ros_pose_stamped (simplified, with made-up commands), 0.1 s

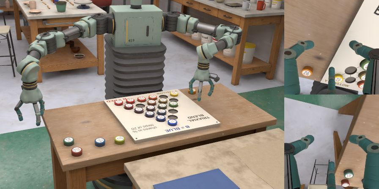R 524 -597 66, 0 0 -100, 17 99 0, 91, tips 0 -54 146, 46 27 147, -47 27 146. L 438 256 67, 0 0 -100, 87 -49 0, 91, tips 0 54 146, 46 -27 146, -46 -26 146. Base. Camera 2012 -537 853, -87 26 -42, 27 96 4
right_pose: {position: {x: 0.5241, y: -0.5973, z: 0.0662}, orientation: {x: 0.085, y: 0.996, z: 0.001, w: 0.000}}
right_gripper: {position: 0.0914}
right_thumb: {thumb_x: 0.0000, thumb_y: -0.0538, thumb_z: 0.1464}
right_index: {index_x: 0.0465, index_y: 0.0268, index_z: 0.1466}
right_middle: {middle_x: -0.0465, middle_y: 0.0266, middle_z: 0.1464}
left_pose: {position: {x: 0.4379, y: 0.2555, z: 0.0666}, orientation: {x: 0.864, y: 0.504, z: 0.002, w: 0.000}}
left_gripper: {position: 0.0913}
left_thumb: {thumb_x: 0.0000, thumb_y: 0.0539, thumb_z: 0.1463}
left_index: {index_x: 0.0463, index_y: -0.0270, index_z: 0.1462}
left_middle: {middle_x: -0.0465, middle_y: -0.0265, middle_z: 0.1464}
base: {forward: 0.0000, left: 0.0000, turn_left: 0.000}

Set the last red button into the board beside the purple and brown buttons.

right_pose: {position: {x: 0.5243, y: -0.5962, z: 0.0668}, orientation: {x: 0.085, y: 0.996, z: 0.001, w: 0.000}}
right_gripper: {position: 0.0920}
right_thumb: {thumb_x: 0.0000, thumb_y: -0.0540, thumb_z: 0.1464}
right_index: {index_x: 0.0468, index_y: 0.0271, index_z: 0.1462}
right_middle: {middle_x: -0.0469, middle_y: 0.0271, middle_z: 0.1463}
left_pose: {position: {x: 0.4381, y: 0.2566, z: 0.0662}, orientation: {x: 0.864, y: 0.504, z: 0.002, w: 0.001}}
left_gripper: {position: 0.0918}
left_thumb: {thumb_x: 0.0000, thumb_y: 0.0536, thumb_z: 0.1461}
left_index: {index_x: 0.0466, index_y: -0.0265, index_z: 0.1460}
left_middle: {middle_x: -0.0467, middle_y: -0.0263, middle_z: 0.1463}
base: {forward: -0.0009, left: -0.0037, turn_left: 0.012}
